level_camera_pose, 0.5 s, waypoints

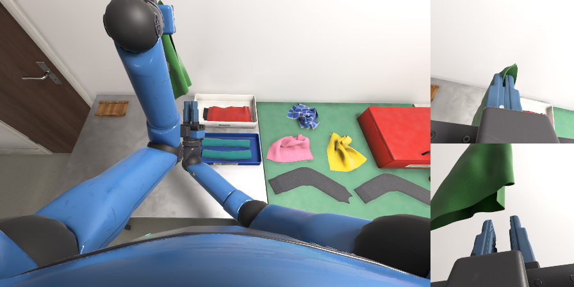R -90 544 477, 1 -64 77, 86 -38 -33, 22. L -140 256 505, -7 41 91, 100 3 6, 2. Base. Head 0 60. Camera 891, 0 87 50, 100 0 0
R477636369501436577586462467022 L465564376493541591600503506002 B500500500 E500500

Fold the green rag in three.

R476633369499427568584462461022 L465564376493541591600503506000
